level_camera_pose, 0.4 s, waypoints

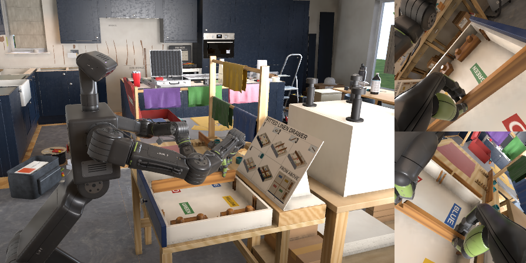R 117 622 1451, 1 100 -2, -31 3 95, 2, tips 15 31 124, 23 48 125, 6 48 124, -10 43 56, -22 42 51. L -27 617 1395, 17 98 4, -31 1 95, 2, tips 15 -38 125, 24 -54 125, 5 -55 125, -10 -43 56, -22 -42 50. Base. Camera 717, 0 28 96, 100 0 0
R529655613501600498469503595002t500500500i500500500m500500500r500500500l500500500 L493654599517598504469501595002t500500500i500500500m500500500r500500500l500500500 B500500500

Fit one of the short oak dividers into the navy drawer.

R529659613501600497469503595000t504530488i495482491m500489493l501500500 L493658599517599504469501595000t508468485i494521489m500509496l501501500
